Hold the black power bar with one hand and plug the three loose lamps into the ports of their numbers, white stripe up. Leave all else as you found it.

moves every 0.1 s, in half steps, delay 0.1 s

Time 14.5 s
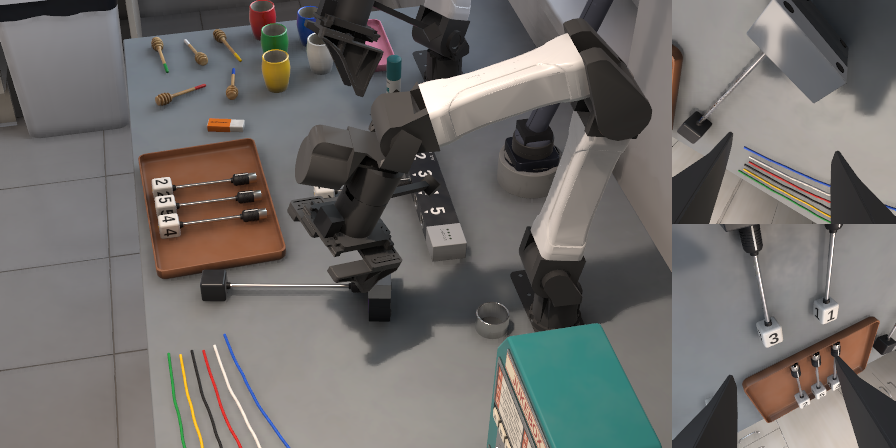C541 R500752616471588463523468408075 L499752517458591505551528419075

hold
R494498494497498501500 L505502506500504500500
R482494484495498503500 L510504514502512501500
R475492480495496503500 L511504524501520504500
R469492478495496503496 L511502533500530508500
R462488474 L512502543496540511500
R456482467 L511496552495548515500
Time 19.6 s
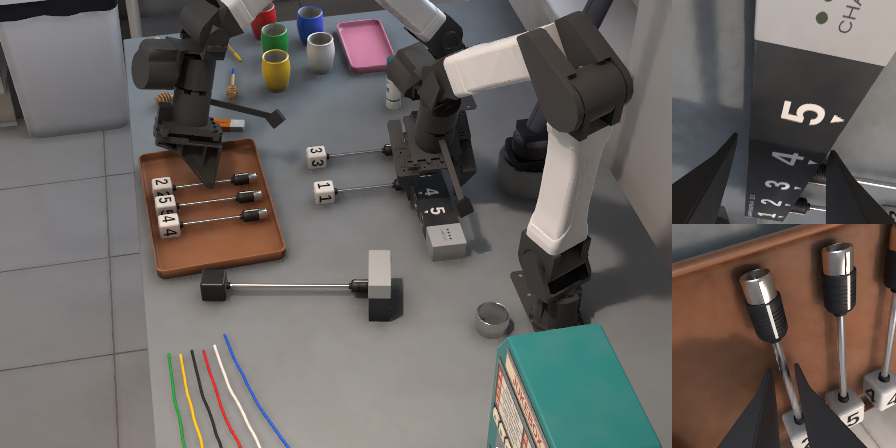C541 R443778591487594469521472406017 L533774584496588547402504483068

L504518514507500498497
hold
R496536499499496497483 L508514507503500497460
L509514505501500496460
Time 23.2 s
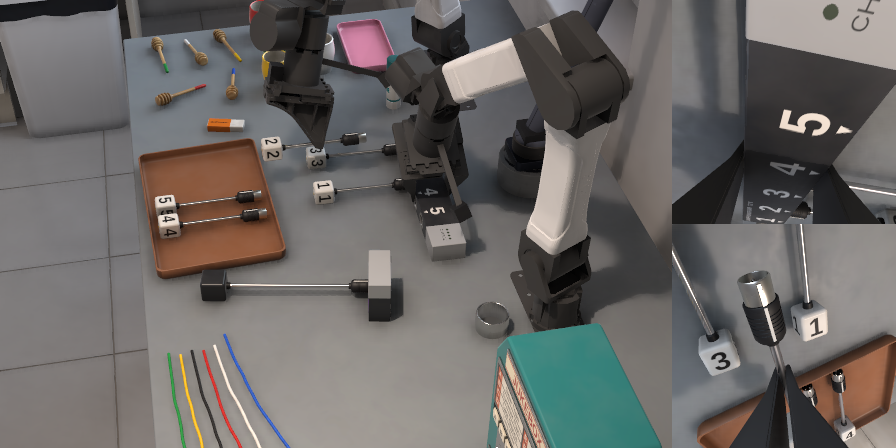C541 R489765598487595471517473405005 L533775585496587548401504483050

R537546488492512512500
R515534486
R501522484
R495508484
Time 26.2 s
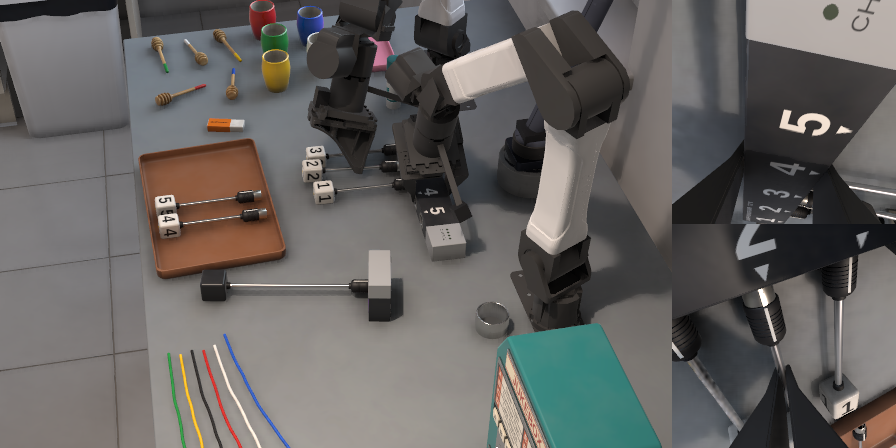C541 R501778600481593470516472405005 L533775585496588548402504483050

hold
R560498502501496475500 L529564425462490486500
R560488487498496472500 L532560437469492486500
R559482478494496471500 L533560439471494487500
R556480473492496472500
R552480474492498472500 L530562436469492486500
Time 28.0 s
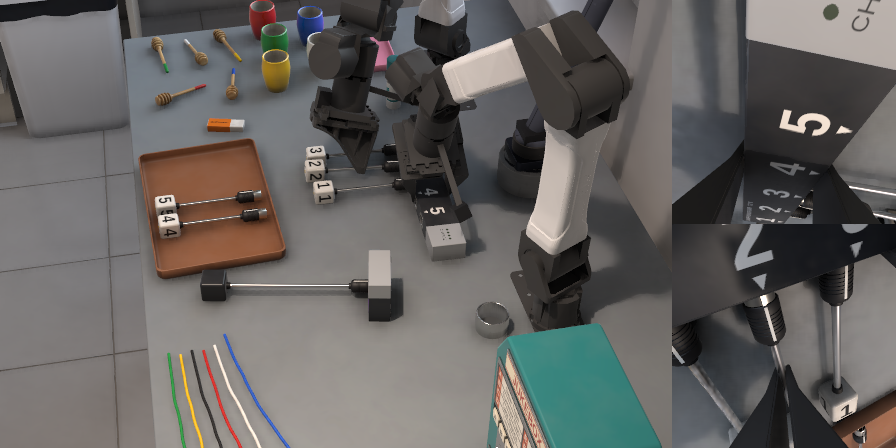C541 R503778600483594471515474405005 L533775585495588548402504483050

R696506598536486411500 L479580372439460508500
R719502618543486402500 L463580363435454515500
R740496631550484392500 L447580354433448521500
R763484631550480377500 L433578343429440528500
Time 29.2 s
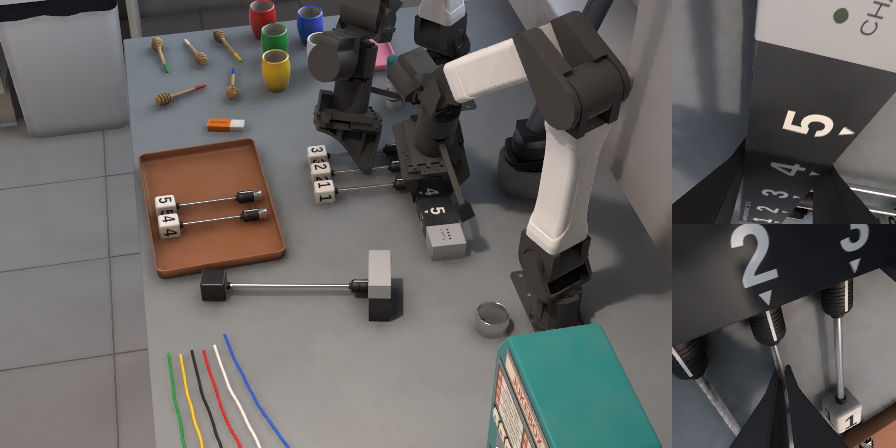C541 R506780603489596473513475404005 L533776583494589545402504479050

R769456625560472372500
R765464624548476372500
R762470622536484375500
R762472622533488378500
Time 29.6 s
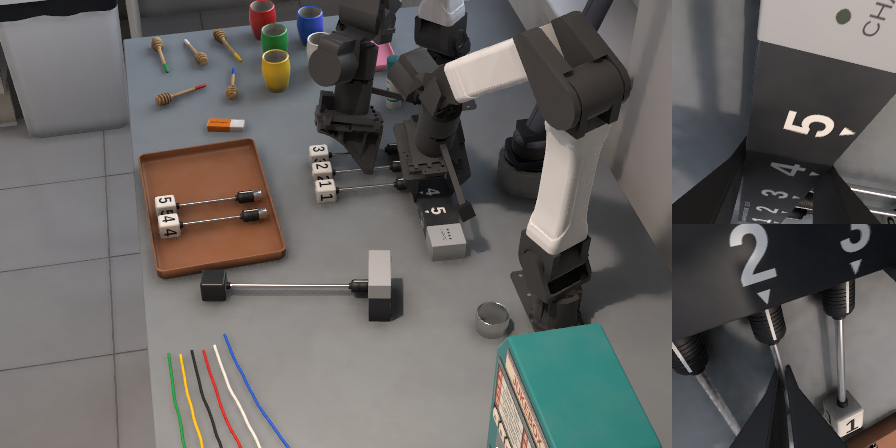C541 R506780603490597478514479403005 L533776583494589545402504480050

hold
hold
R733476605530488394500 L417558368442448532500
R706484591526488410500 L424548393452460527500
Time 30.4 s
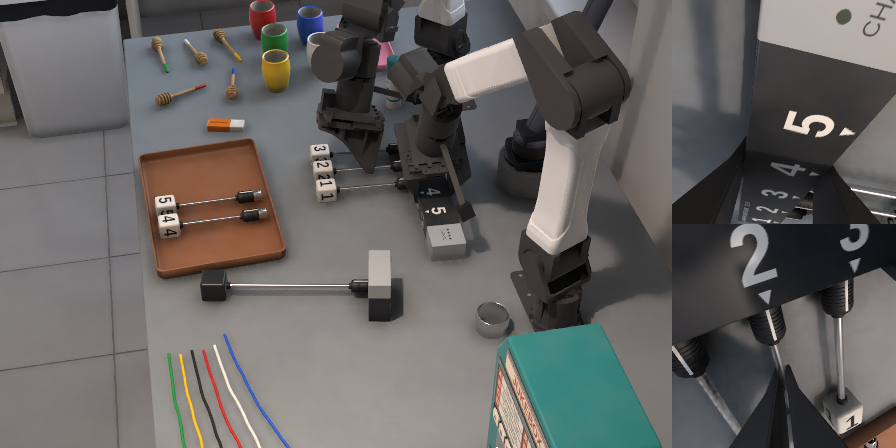C541 R506779602488595473511474404005 L533775584495588547402504481050

R540490512502498486500 L528532465483510486500
R506486495496502501500 L535530467486514485500
R474480482491506516500 L538530466484514483500
R447474469487508529500 L538532464484514483500
R437472468486510533500 L538532464
R431472466485510535500
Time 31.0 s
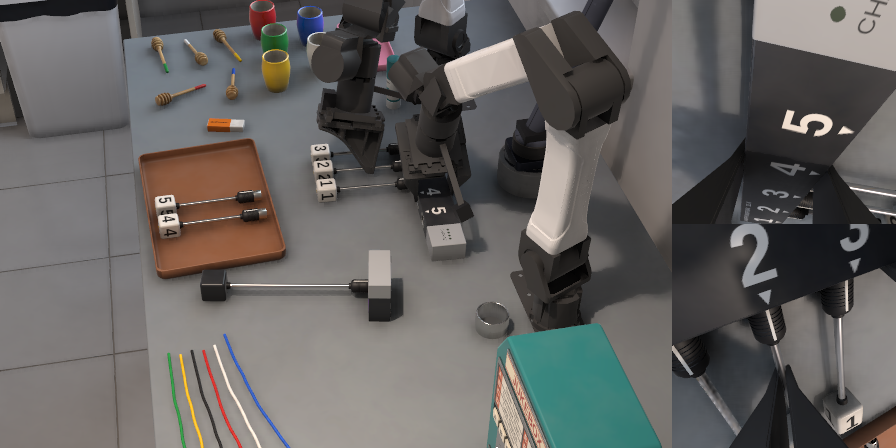C541 R506779600487595471510472405005 L534775585496588548401504484050

R431472466485510535500
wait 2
R468484488494506521500 L519502485494508492500
R500494508500504506512 L505476504503506497516
R512498516504504501500 L501472509506506500500
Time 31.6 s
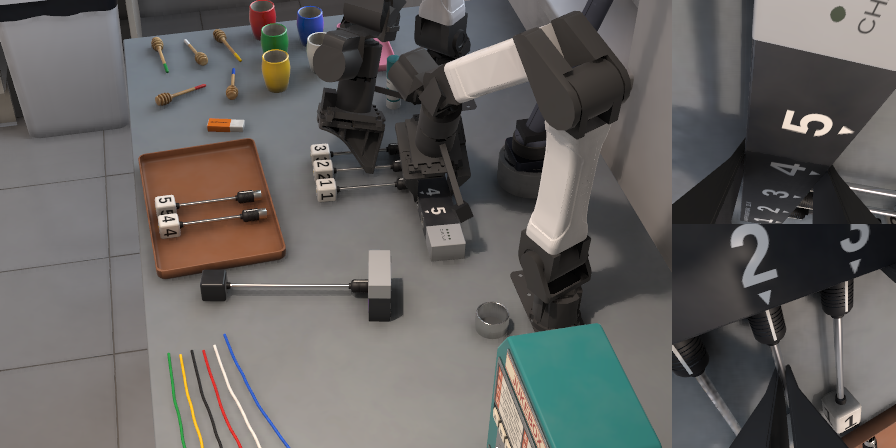C541 R505779600485594471511472404005 L534775585496588548401504485050

R517496518504504499513 L503470509
R514482510501504498500
R508462502497502501503 L498470512508504502504
R505442504496500501500 L498468508
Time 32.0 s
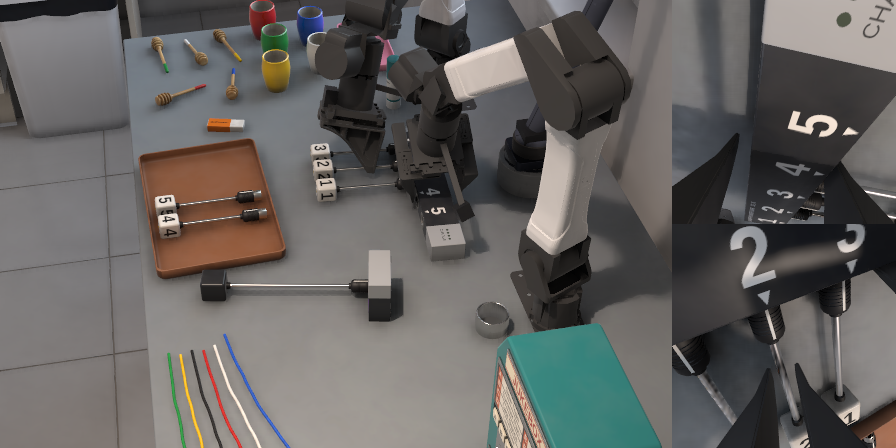C541 R506778601485594471510472404021 L534774585497588548401505486070

R501424504494496498504 L501468498
R484420497497494497500 L508478473502504501500
R468426490500492494503 L518490447499504497500
R446440479502492494500 L520500429
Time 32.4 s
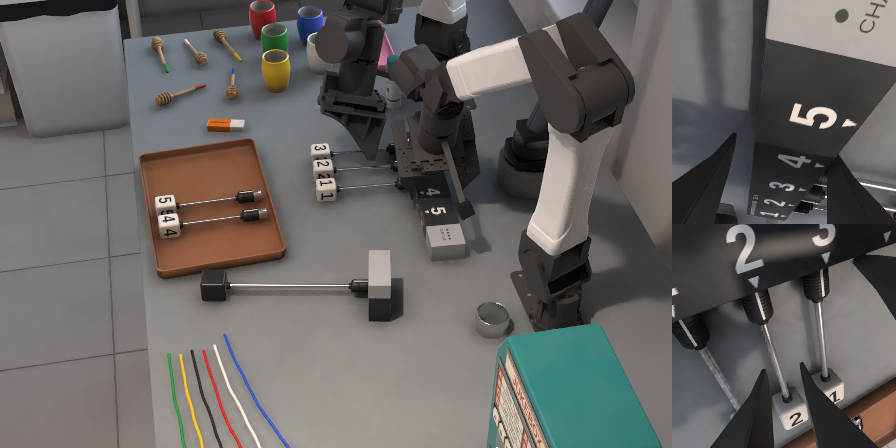C541 R504769600484594469511470405028 L534771584497586550401504486070

R428458467504490493503 L525516413
R417476458507486492500 L527522412
R408486453507486492500 L525518420
R403492447504484493500 L521512425499508497500
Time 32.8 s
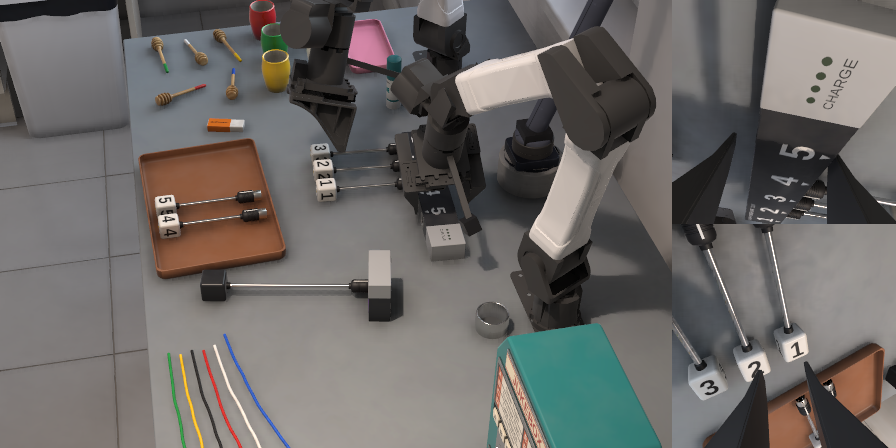C541 R492763594484594469512471405031 L536773575497587548401505485070

R403498443504484495503 L520510427
R402510438 L523510434
R400522436504486495500 L524510443
R397534439504488493500 L523510459499508496500
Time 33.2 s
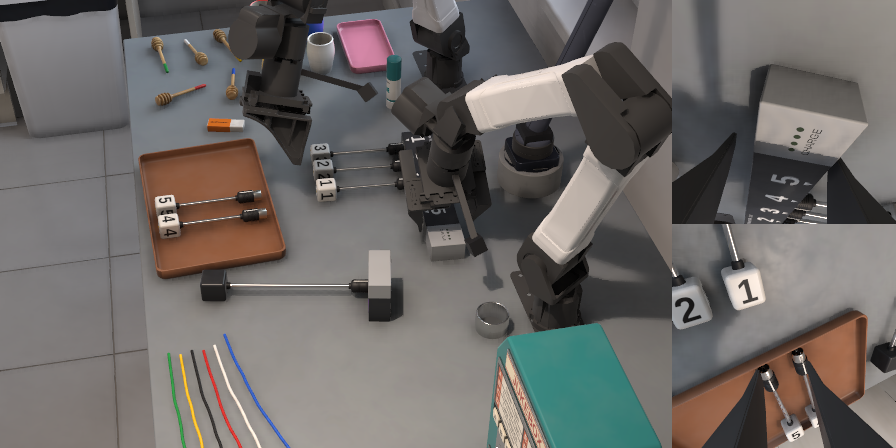C541 R475761584484594468517471406034 L537773566496587549401504485070

R395544447502488492500
R405546456
R417542464503490490500
R441534475
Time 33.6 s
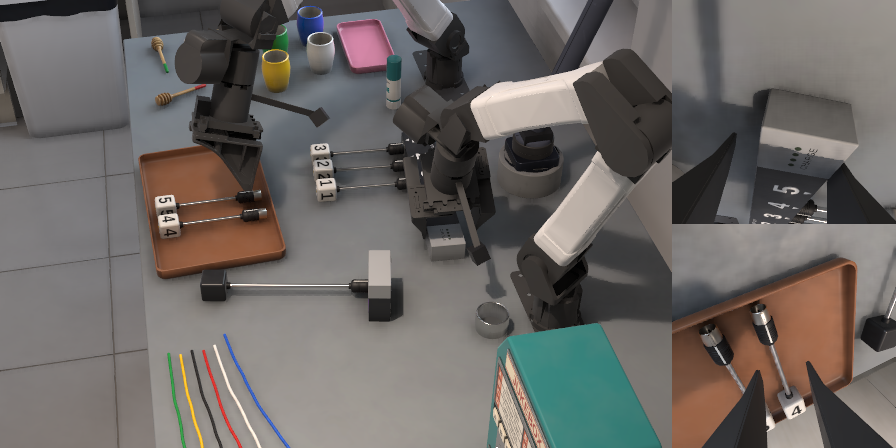C541 R458766573484593468519471406034 L538774563497587549401504487070

R467526486
R492518500505492491500
R506516508
hold
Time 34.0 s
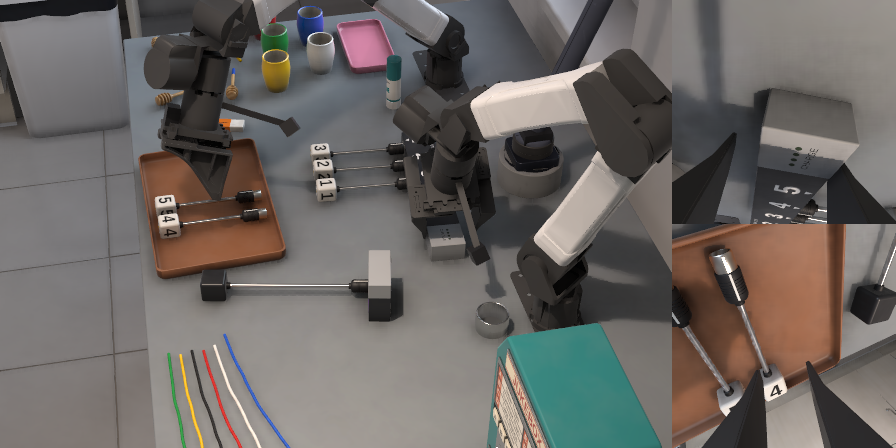C541 R450767570485593467521471407034 L538774563497587549401504487070

hold
R506548508503496490497 L508512481493502496500
R504574508505496489489 L503514476490500497500
R509608513509496484500 L493506481491498501500
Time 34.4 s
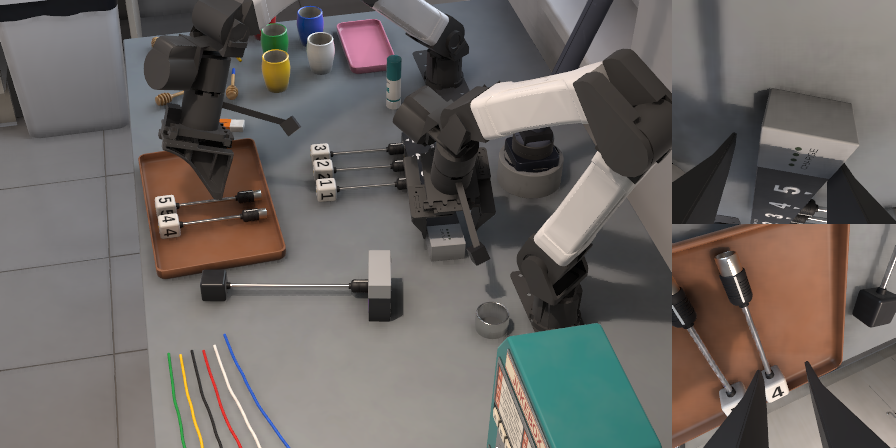C541 R450766569484593466523470407023 L538774562497587549401504487070

R506626514510498482495 L483496488492498504497
R500612508 L480494490
R498592506501498490500 L480494490494498505500
R495570503 L480494490494498505500
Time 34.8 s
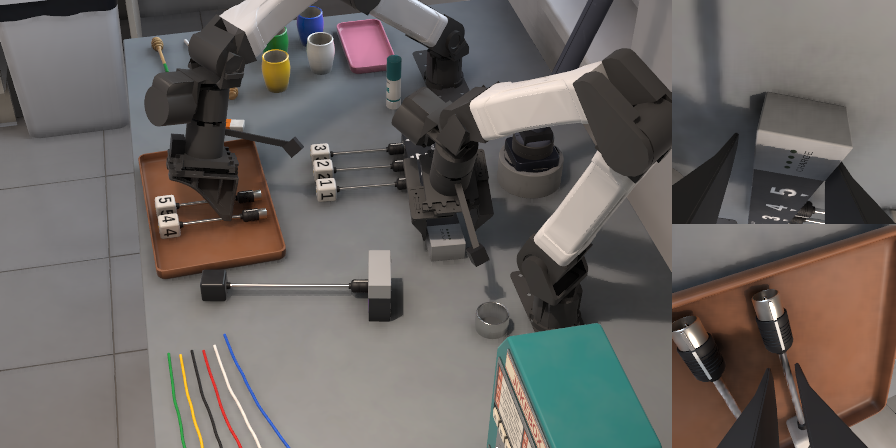C541 R451778572490595471521474406017 L537774562496588548401503486067

R496564501 L482494490
R496566501
R494566500503496499497
hold
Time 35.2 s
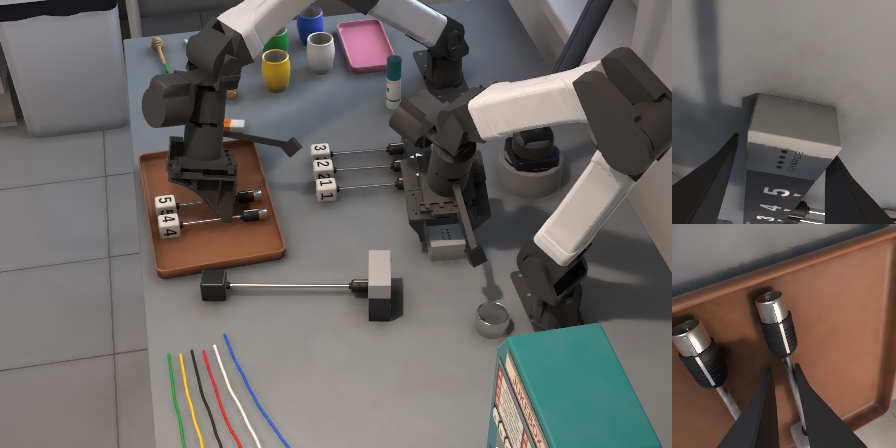C541 R451778571492595469520471407017 L536774561495588547401502485067

R495564503506498500486 L489496495495500503460
L489496495495500503460
L489496495495500503460
L489494496495500503490
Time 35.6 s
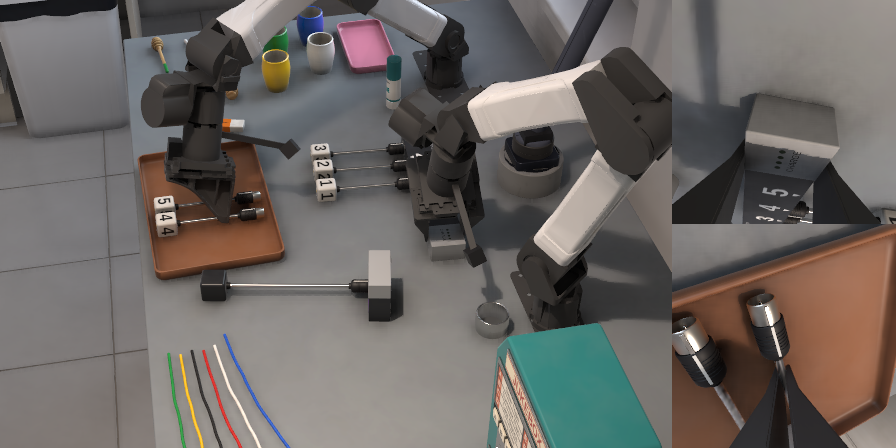C541 R451778570491594467521469407004 L535774561495588547401502486050

L489494496496500501490
L489494496496500501490
hold
L491494495497500503500
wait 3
R499514510504500501500 L492502491495498503500
R499466510501502503500 L494510486491498501500
R504424508501502504500 L501520477486498498500
R513392504 L509526469483498495500
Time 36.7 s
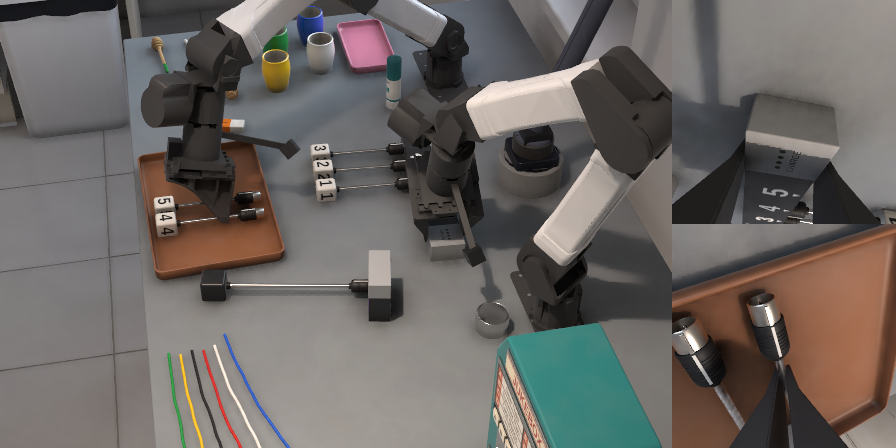C541 R450778570491594467521469407004 L535774561495588547401502486050

R517404505504502501500 L510528468481498494500
R514428502504502499500
R514452502505502497500
R517472505
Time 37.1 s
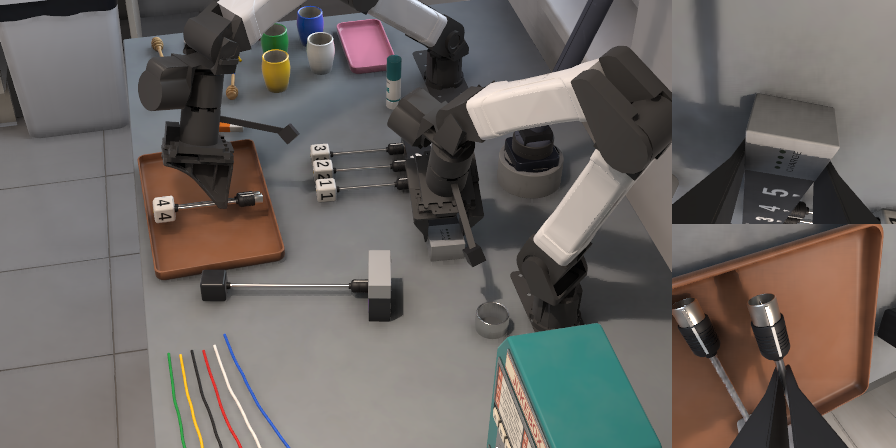C541 R451772571492595468520470407004 L536775561495588546401502486050

R513480506
hold
R511496505504502499500
R510508503503502503500
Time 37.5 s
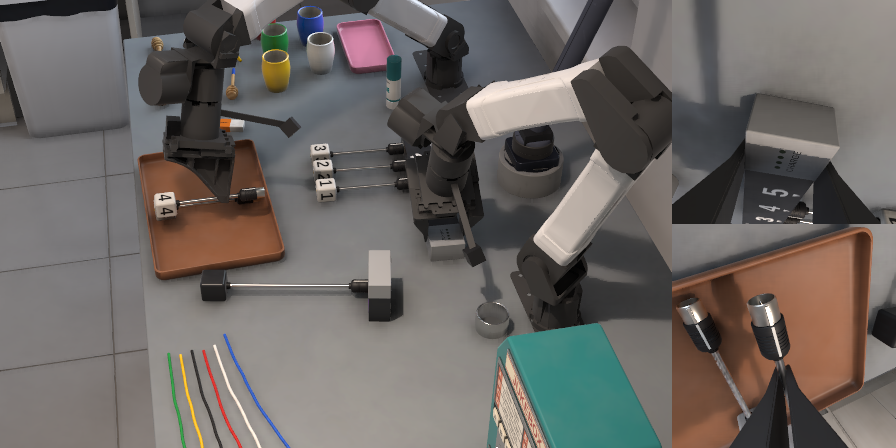C541 R451768571492594468521470407004 L536775561495588546401502486050

R510524503501504509500
R512532502500504513500
R508526496499504518500
R506532495501502517500
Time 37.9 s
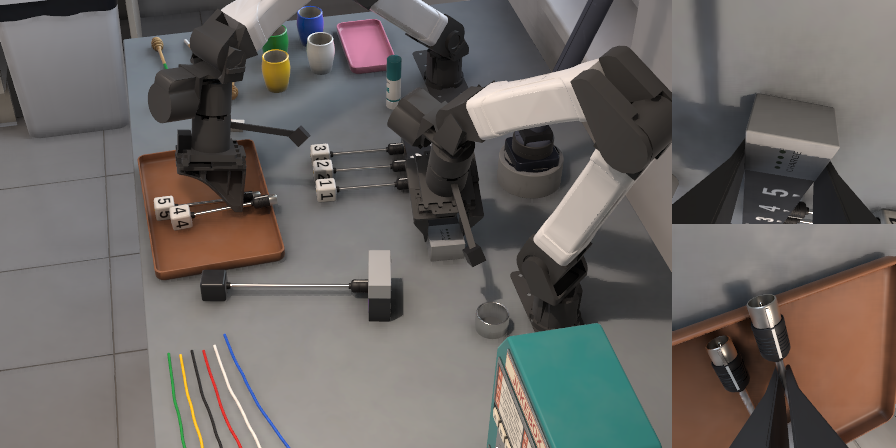C541 R454773572493595469519471406005 L536775561495588546401502486050

R510558503508502507500
R519576514517502499500
R526588525523502493500
R526584525
R523580522
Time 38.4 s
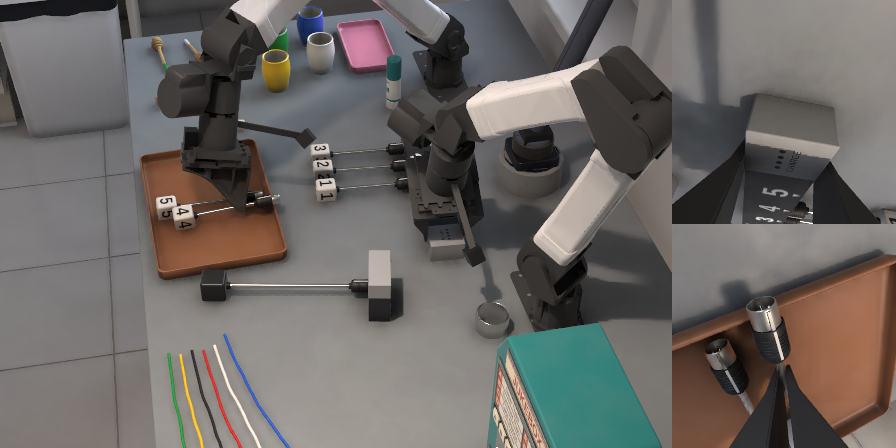C541 R456775574491595469519471406005 L536775561495588546401502486050

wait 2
R512528508514500496500
R508488500509500497500
R503460497507500498500
R505448497
R504456501
hold
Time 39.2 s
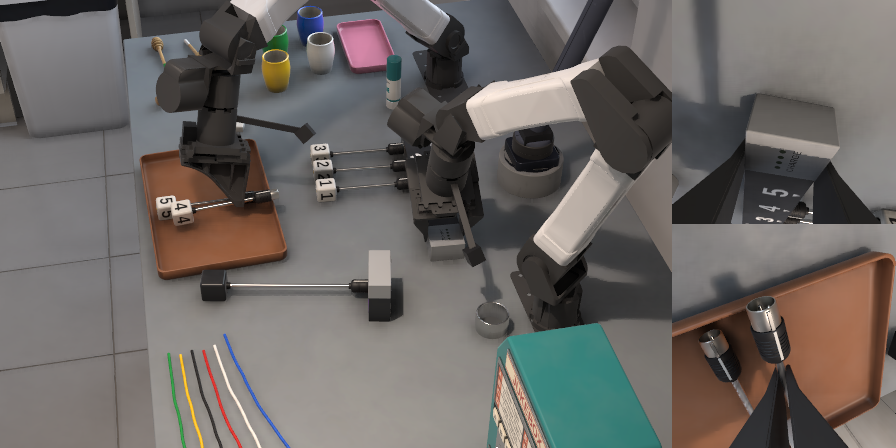C541 R456770572490595469520471406005 L536775561495588546401502486050

hold
hold
R515490498499502504500
R521474492493504510500
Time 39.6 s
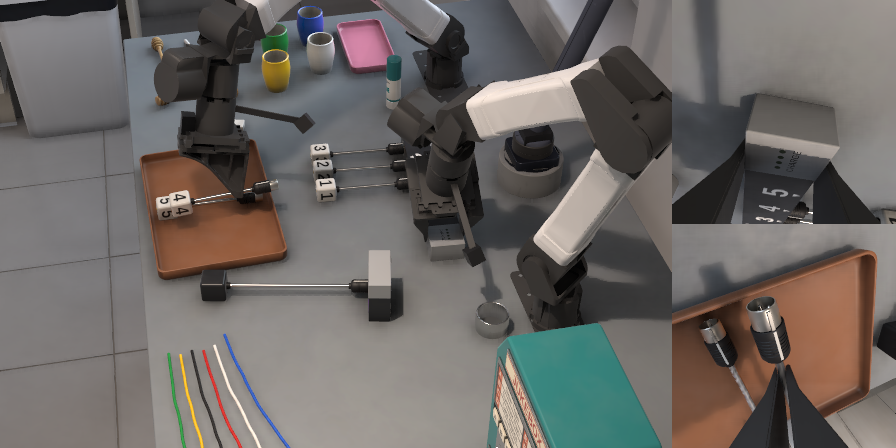C541 R457768573492595470519472406005 L536775561495588546401502486050

R549464492488508513500
R575446494485510516500
R587426489478514523500
R590420486473516527500
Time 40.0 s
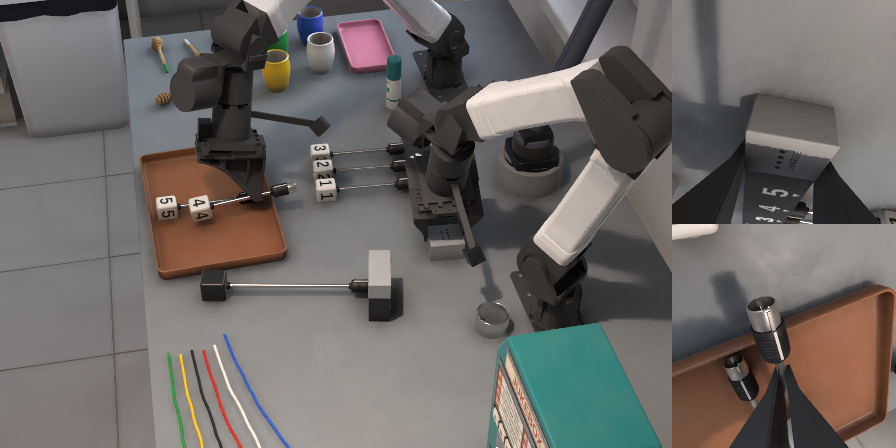C541 R464770576493596471518473405005 L536775561495588546401502486050

R592436487473518527500
R595460490476518524500
R595492492479518521500
R593512491480518517500
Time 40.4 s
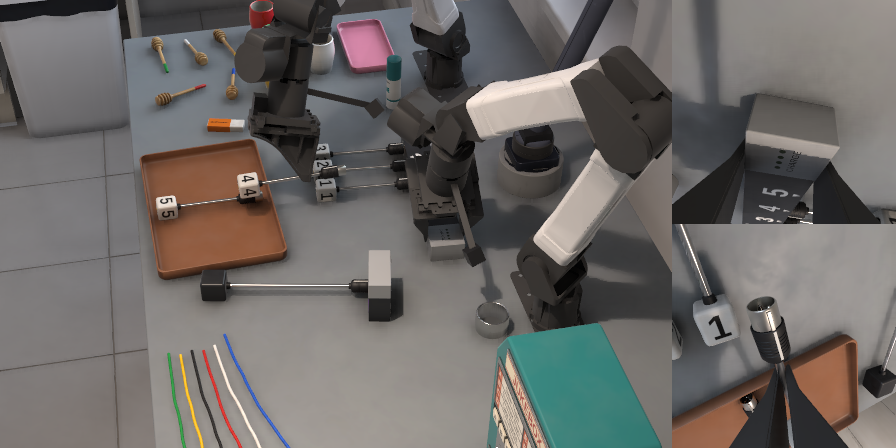C541 R482762577485592464517466407005 L536775561495589546401502486050

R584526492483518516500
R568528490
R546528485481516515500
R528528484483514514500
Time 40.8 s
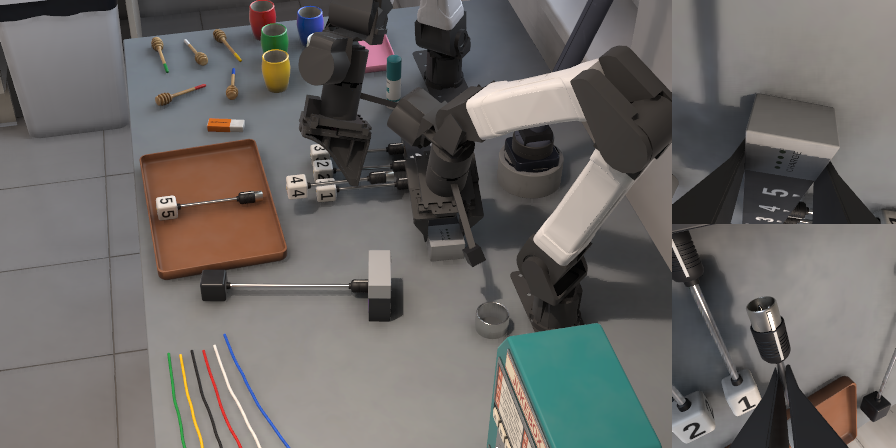C541 R500769580483591463515465407005 L536775561495589546401502486050

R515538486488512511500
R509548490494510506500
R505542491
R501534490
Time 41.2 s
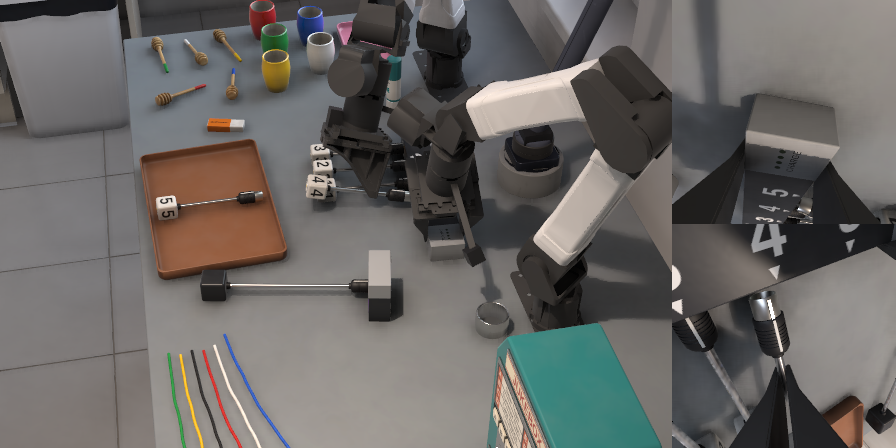C541 R506776580480590462513464408005 L536775561495589546401502486050

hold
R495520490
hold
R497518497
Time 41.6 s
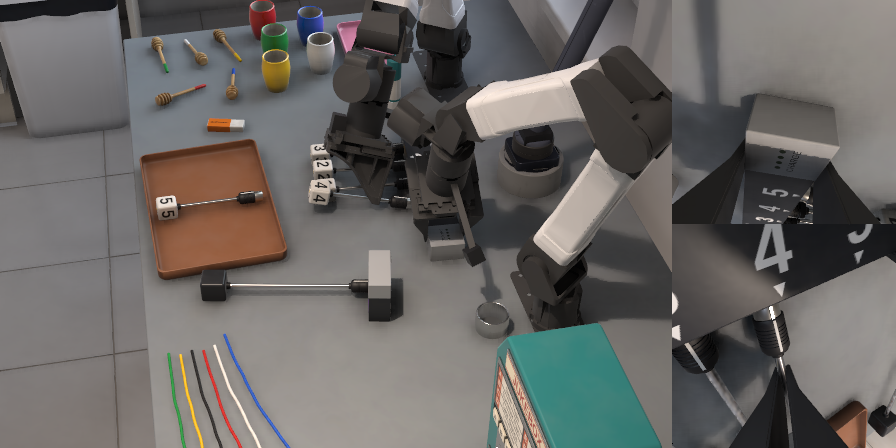C541 R506778579479589460512462408005 L536775561495589546401502486050

R497516497
R488508490499500502500
R480500483495496503500
R478490485493496508500
R479482487491498516500
R483480488489502515500
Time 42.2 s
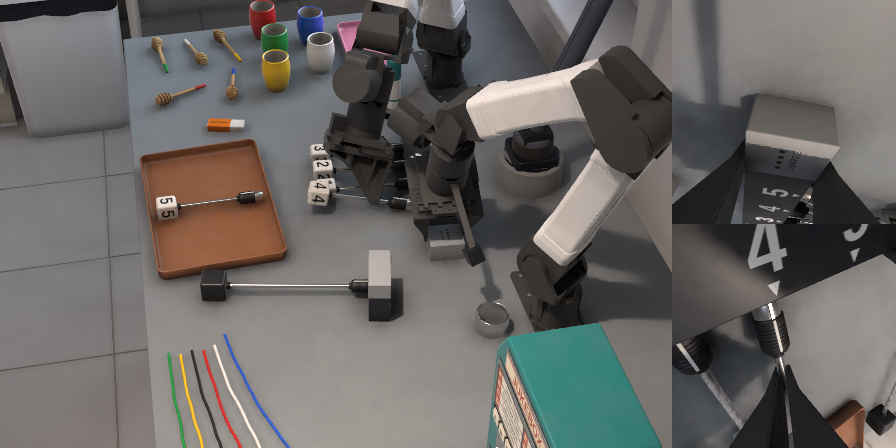C541 R506778579479589459512461409005 L536775561495589546401502486050

R486480490490504514500
R492480491490506512500
R495482494
R498482493
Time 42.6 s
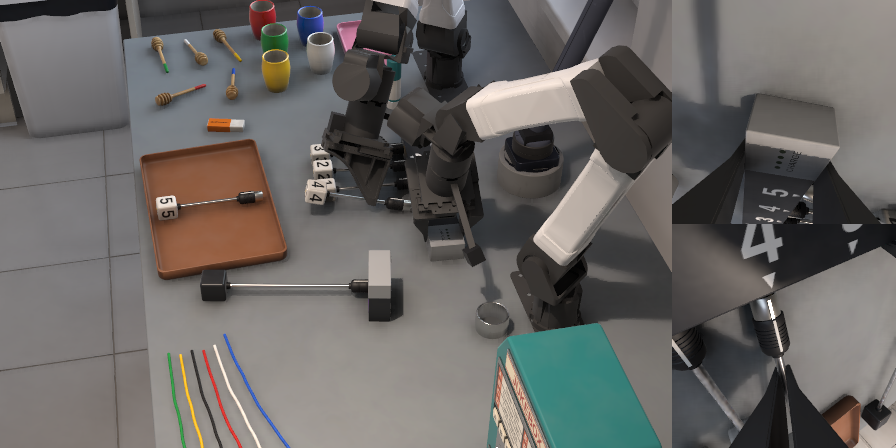C541 R505777578476588458513460409005 L536775561495589546401502486050

hold
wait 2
R503482490491500503500 L527540448475498486500
R510480488487498500500 L540550431469498480500
R516480488488498498500 L543552428467498479500
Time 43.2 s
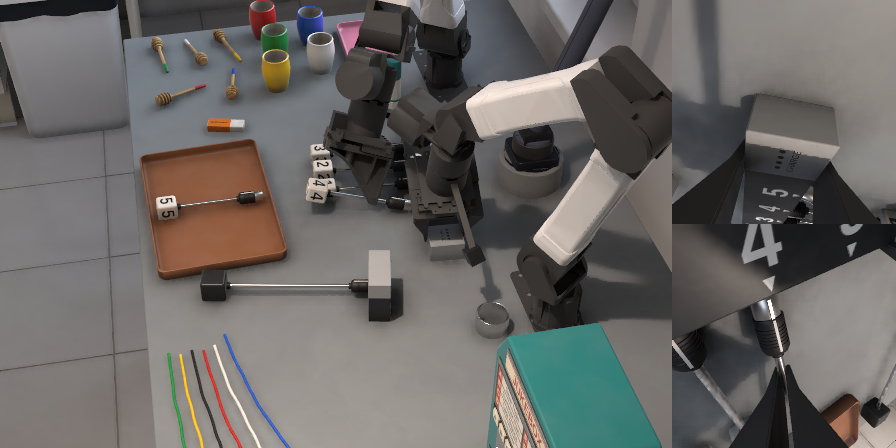C541 R505777578475587458513460409005 L536775561495589546401502486050

R518482491
R521486494492498500500 L539548428465496483500
R525492499494498498500 L532548430467494486500
R537496503498496493500 L524546430466492489500
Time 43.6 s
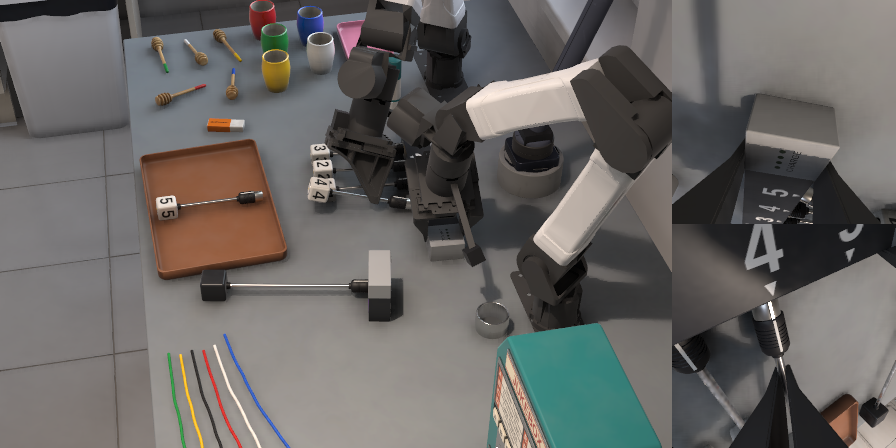C541 R506777578476587457513460410005 L536775560496589546401503486050

R548498506500494487500 L517546432465488491500
R548498506 L515546431
R548498506500494485500
L515544431467488492500
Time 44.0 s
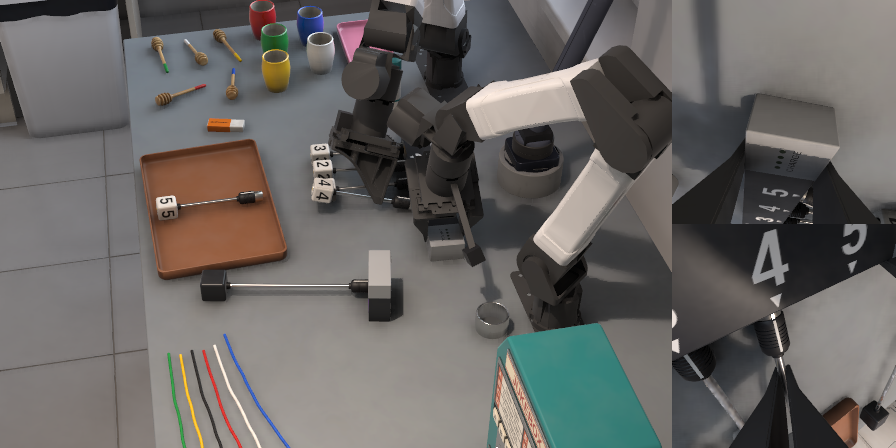C541 R508777579476587458514460409005 L536775560496589546401503486050

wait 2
R570508517508490473500 L493542435467480505500
R595518531517486459500 L469538436468474515500
R629522550523480444500 L452536433466466523500
R666524574530474430500 L436536430463460531500
R700524597536468417500 L420532427464452537500
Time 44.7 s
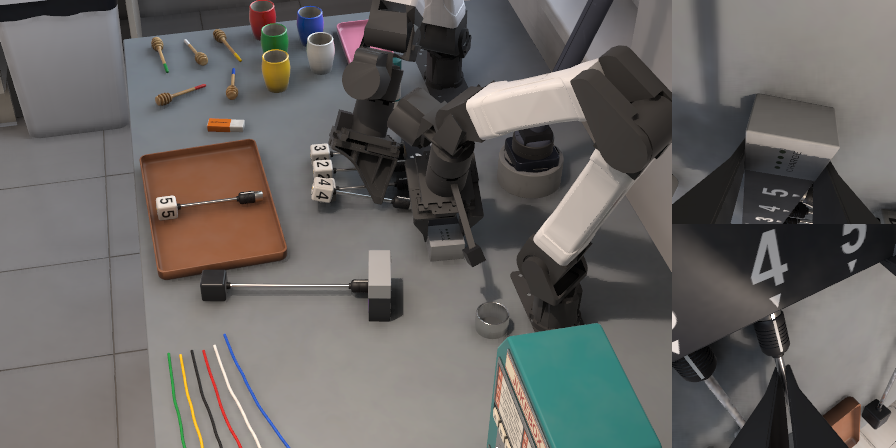C541 R508778580476588460513462409005 L535775560495589546401502485050

R732522616542462404500 L403528422461446545500
R758518619546454391500 L388524415459440550500
R779516621546446378500 L375520411458434556500
R780522616539442374500 L372520412457434558500
R779526613533442374500
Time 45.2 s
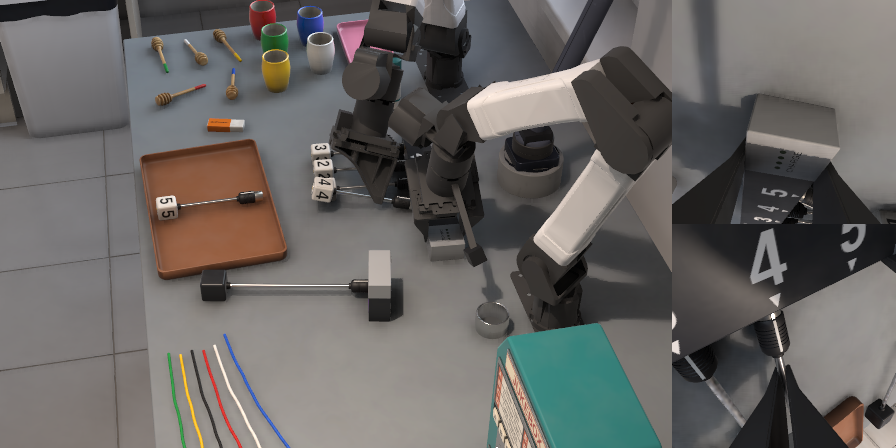C541 R509779581477590462513464408005 L535775559494589544401501483050

R775524612531452380500 L372518412
R772518617532462389500
R773516626548468391500 L373516415459436559500
R775514633563468390500
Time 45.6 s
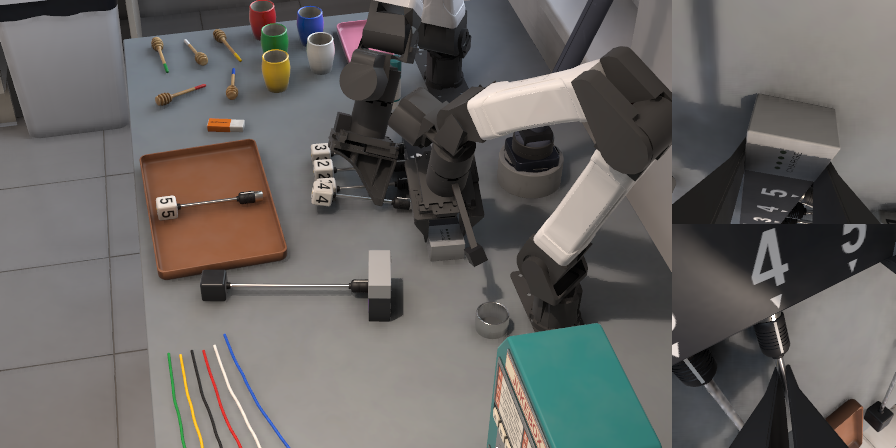C541 R509779581479589459511461409005 L535775559494590544402501483050

R777510627565456384500
R773506620556446379500 L372516414
R768502610541446381500
R763500604525452384500
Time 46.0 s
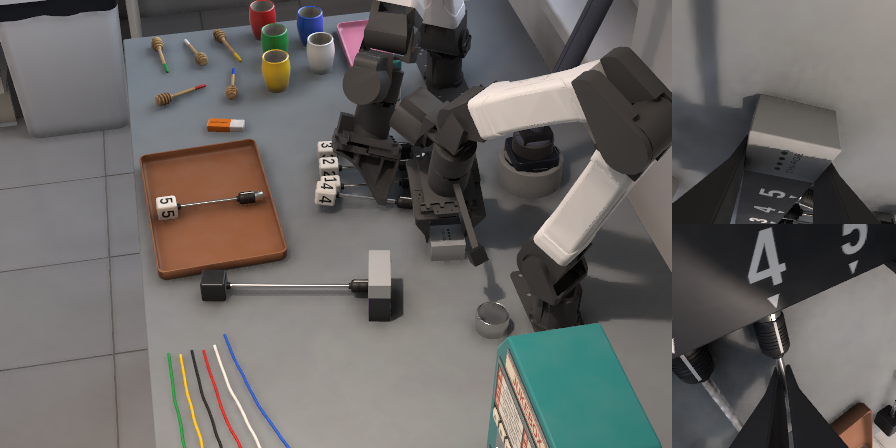C541 R510779582480592465510467406005 L536775559494590543401502483050

R763500604523456386500
hold
hold
hold
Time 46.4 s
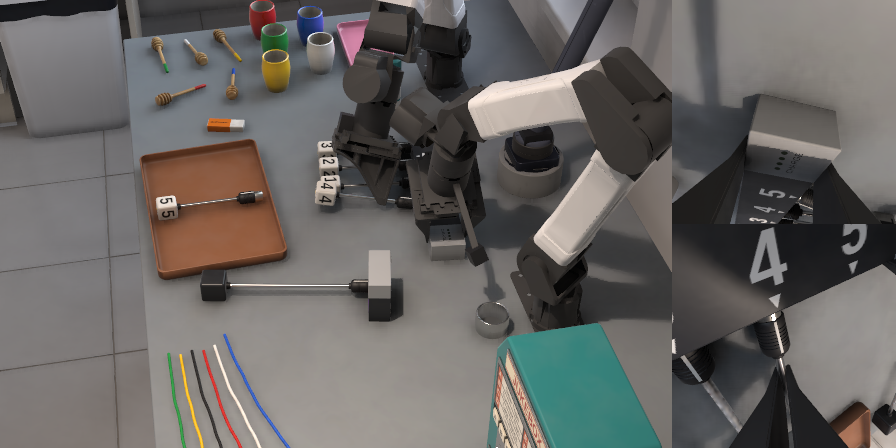C541 R510779582480591463510464407005 L536775559494590544401502483050

R730508583526458403500 L389524424462446547500
R694514564523464417500 L412530431466458536500
R659516547519470433500 L439532439470470524500
R624516532514476448500 L466534448475480513500
R589514517510484461500 L490530457480492502500
R555512504508490475500 L513528466485500493500
R521510500507494485500 L518528468485504489500
R494508500507496492500 L521528467485504487500
R487508502505496489500 L521530467
R486508504505494485500
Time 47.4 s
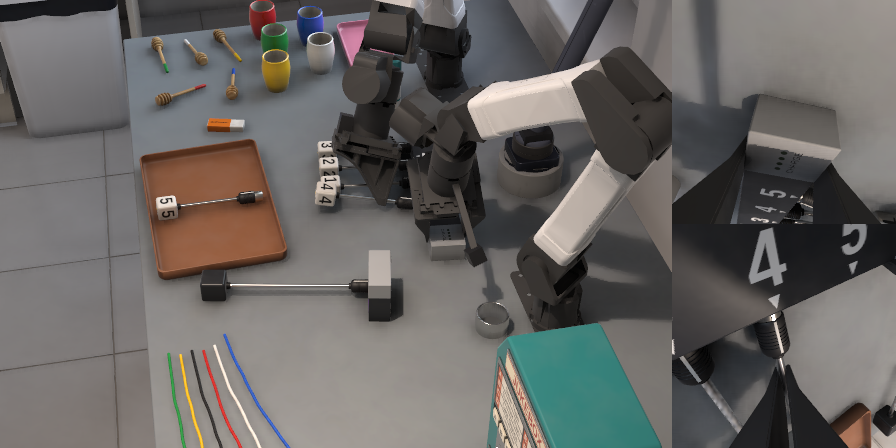C541 R509779579479590461508462408005 L536775560496589546401502486050

R491508503504490480500
R494508500501488475500
R500506500499486475500
R504506499499486477500
